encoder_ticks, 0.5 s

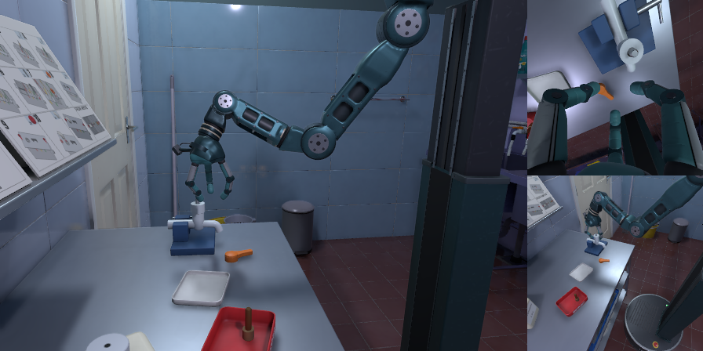R joints 6 28 90 23 -92 139, 554 -21 170, -7 -8 -99, -76 -64 10, 53, tips 0 -35 152, 30 17 152, -30 17 153. Torso joints 769. Base. Camera 438 945 458, -3 -97 -24, -100 2 1
2120,2363,3068,2315,1006,3632,53,0,-35,152,30,17,152,-30,17,153,769,0,0,2048

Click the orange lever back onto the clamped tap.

2040,2178,3176,2250,1189,3783,53,0,-35,152,30,17,152,-30,18,153,769,0,0,2048
